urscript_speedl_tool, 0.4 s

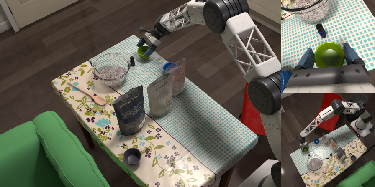R -85 1218 1338, -68 64 -36, -47 0 88, 82. Camera 1284, -6 77 63, 100 8 0

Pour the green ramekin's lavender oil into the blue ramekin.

speedl(in_tool([0.061, 0.000, -0.051, 0.00, 0.00, 0.00]), a=5)
rq_move(57)
